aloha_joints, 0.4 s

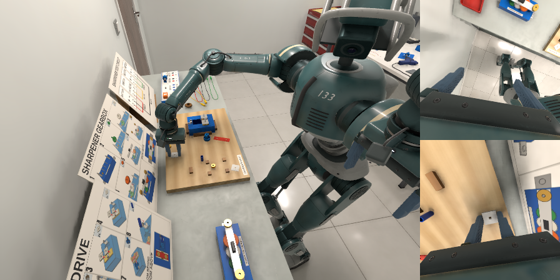R joints 96 26 -114 68 -77 73 -35, 573 -184 34, 0 -1 -100, 96 -28 1, 31. L joints 32 127 4 124 139 -101 29, 231 347 335, 0 0 -100, 0 -100 0, 110. Torso joints 377. Base. Camera 595 513 706, -19 -72 -67, -95 29 -5
[0.552, 2.209, 0.064, 2.160, 2.420, -1.762, 0.509, 1.00, 1.680, 0.455, -1.984, 1.191, -1.345, 1.274, -0.605, 0.29, 0.377, 0.000, 0.000, 0.000]

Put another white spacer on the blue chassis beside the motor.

[0.554, 2.209, 0.063, 2.161, 2.420, -1.762, 0.509, 1.00, 1.701, 0.470, -1.979, 1.212, -1.340, 1.291, -0.601, 0.21, 0.377, 0.000, 0.000, 0.000]
